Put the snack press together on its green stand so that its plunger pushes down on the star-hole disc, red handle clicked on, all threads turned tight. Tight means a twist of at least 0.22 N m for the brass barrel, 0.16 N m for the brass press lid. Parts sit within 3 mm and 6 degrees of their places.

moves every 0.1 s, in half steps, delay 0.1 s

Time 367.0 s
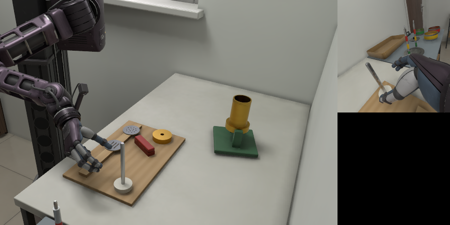C529 R467617403583554486484500401068t512499604i520580606m506580606r492534555l482533550e375587462

Re501498497
hold
hold
hold
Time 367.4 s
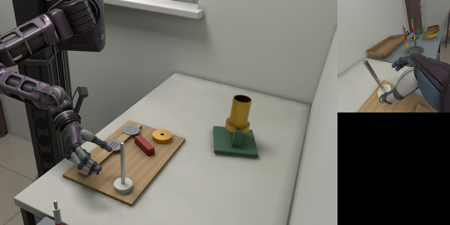C529 R467619403584553485483500401068t512499604i520580606m506580606r492534555l482533550e375587462

hold
R503500501
R506502500
hold
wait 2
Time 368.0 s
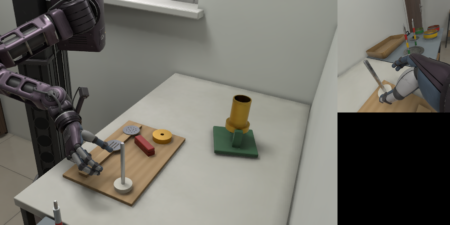C529 R468619403584553485483500401068t512499604i520580606m506580606r492534555l482533550e375587462

R516508498t500505500i500496500m500496500e514502486
R533516496t500512500i500489500m500489500e528504474
R543522494t500512500i500489500m500488500e534512472
R539522495t500512500i500489500m500488500e534520478
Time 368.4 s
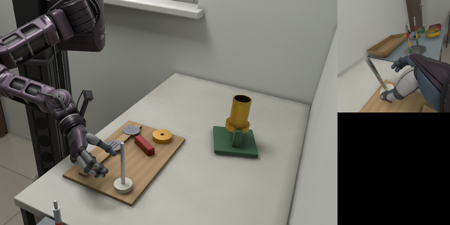C529 R471621402584553485483500401054t512506605i520573606m506573606r492534555l482533550e378587460

R533518496t500511500i500489500m500489500e528518483
R526514496t500504500i499498500m500498499
R521512498t500501500i500495500m500495500
R517508500t500499500m500498500
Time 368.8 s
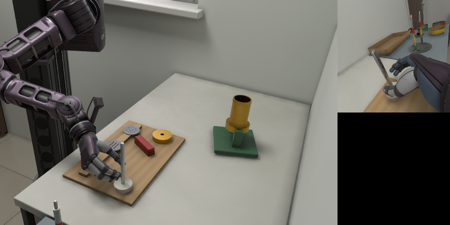C529 R477625401584553485483500401034t513516605i520563606m506563605r492534555l482533550e383591456

R511506500t501508499i500493499m500494499r500500499l501500499
Rt500504500i500498500m500498500r500500501l501500500
Rt500507499i499496499m500496499r499500500
Rt500499500i500501500m500501500r500500501
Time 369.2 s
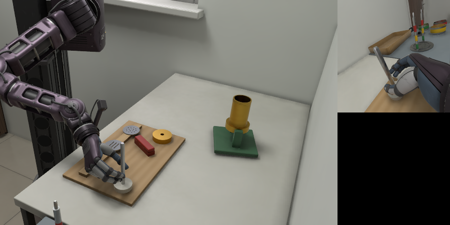C529 R479626401584553485483500401026t513520604i520558605m506558605r492534555l482533550e385592455

hold
Rt500509500i500491500m500491500
Rt500503500i500498500m500498500
Ri500497500m500497500
Rt500503500i500495500m500495500
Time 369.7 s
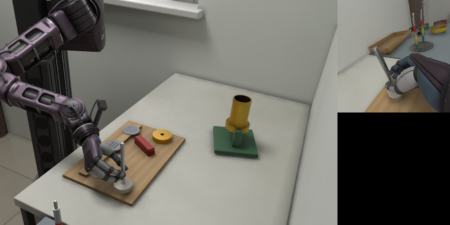C529 R479626401584553485483500401016t513525604i520554605m506554605r492534556l482533550e385592455

Rt500503500i500495500m500496500
Ri500495500m500495500
Rt500504500
Rt500502500
Rt500506498i499496498m499497498r500500498l500500499
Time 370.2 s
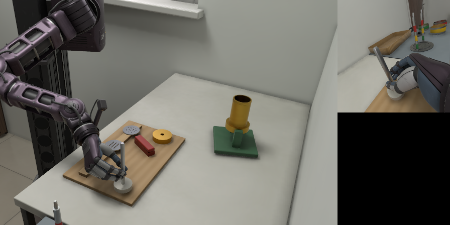C529 R479626401584553485483500401009t513528604i520549605m506549605r492534556l482533550e385592455

Rt500507497m499496498l500500498
R503490503t500507498i499496499m499495498r500500497
R504474505500498500500m500496499l501500498
R519456514500492500500r500500498l501500498
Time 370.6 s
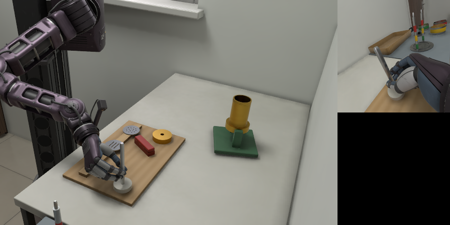C529 R479625401584553485483500401006t513530604i520547605m505548605r492534554l482533548e385592455

R539446528501484502500t501507498r500500498
R561440540499476503500r500500498l500500498
R573440548499472503500
R580442554499468503500r500500498l500500498
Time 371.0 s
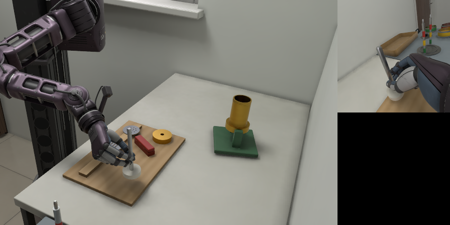C529 R485616405584554493492500400005t512530604i519547605m505548605r492534551l483533546e386584451

R583444557501468502500
R586446559501468502500
R586448559501468502500
R586450559499468503500r500501499l500501499
